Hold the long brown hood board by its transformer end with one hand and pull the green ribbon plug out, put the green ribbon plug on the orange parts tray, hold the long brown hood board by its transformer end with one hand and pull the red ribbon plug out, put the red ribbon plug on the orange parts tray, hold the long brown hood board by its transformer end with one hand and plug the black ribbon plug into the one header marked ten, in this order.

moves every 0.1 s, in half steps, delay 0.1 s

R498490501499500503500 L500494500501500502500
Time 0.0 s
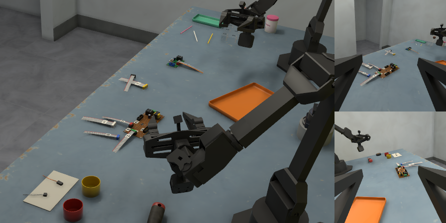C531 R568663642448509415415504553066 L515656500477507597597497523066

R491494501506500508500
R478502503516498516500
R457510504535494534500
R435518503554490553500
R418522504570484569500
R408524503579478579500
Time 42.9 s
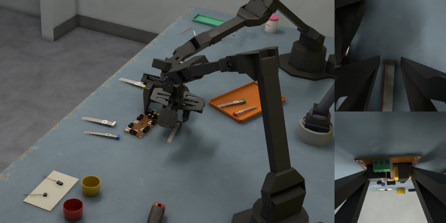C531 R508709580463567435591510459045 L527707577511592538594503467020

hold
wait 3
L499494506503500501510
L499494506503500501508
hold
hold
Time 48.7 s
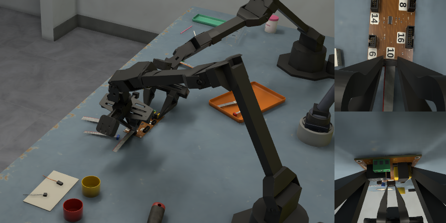C531 R508709580463567435591510459045 L494707560517592535587503451016

hold
L509544482491502494500
R525584512 L506532487493502497511
R522574512509496489500 L503516493496502498500
R517560508509498492510 L497500499500500500500
R509534503505498497508 L489462509506498506500
R502506499500500500500 L485440510510498508500
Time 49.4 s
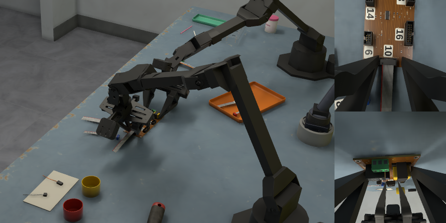C531 R508709580463566435591510459053 L494709560518593533587501450027

R499496496498500501500 L482418509511498509500
R497486495 L481392508512498511500
R494460499496502505500 L479362502
R489430502494502509500 L478342493511500512500
R494412509 L480330484
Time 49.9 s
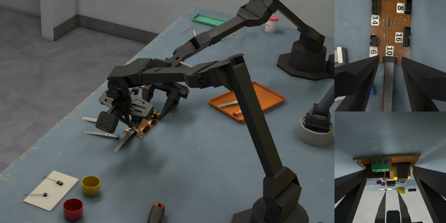C531 R508709580463566435591510459053 L494701559517592535587502451027

R498392516 L481328479
R498360518 L484342479
R502326521 L487362484
R511310538 L491394489
R524312558
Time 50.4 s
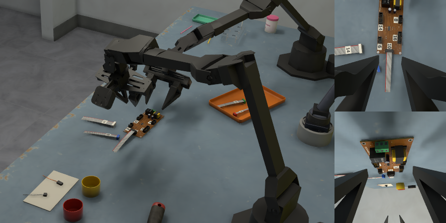C531 R509700583463567435590509458053 L492682556517592535587503450027

R529342569 L494436499
R527378566495502511500
R519410547
L496446501
hold
